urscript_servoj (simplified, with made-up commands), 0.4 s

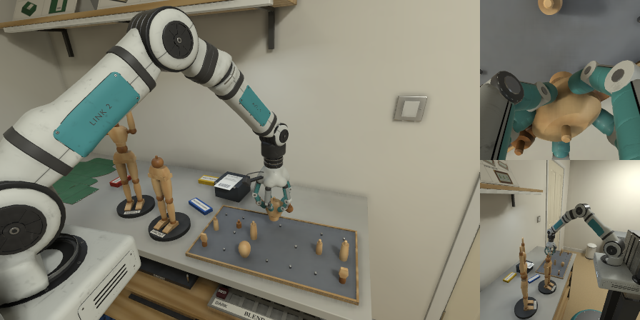R joints 30 47 88 0 46 -20, 582 -302 106, 0 0 -100, 98 -18 0, 47, tips 0 -18 145, 26 -11 144, 22 31 146, -22 32 146, -27 -11 145. Torso joints 752. Camera -141 -408 600, 88 26 -41, 26 -96 -4
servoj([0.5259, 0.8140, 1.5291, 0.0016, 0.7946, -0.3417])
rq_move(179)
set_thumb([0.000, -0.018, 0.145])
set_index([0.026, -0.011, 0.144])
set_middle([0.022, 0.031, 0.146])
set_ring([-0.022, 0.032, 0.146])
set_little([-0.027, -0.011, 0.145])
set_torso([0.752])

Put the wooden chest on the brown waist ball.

servoj([0.4210, 0.6044, 1.7244, 0.0018, 0.8112, -0.2287])
rq_move(204)
set_thumb([0.000, -0.008, 0.140])
set_index([0.019, -0.003, 0.141])
set_middle([0.012, 0.016, 0.140])
set_ring([-0.012, 0.016, 0.140])
set_little([-0.018, -0.003, 0.141])
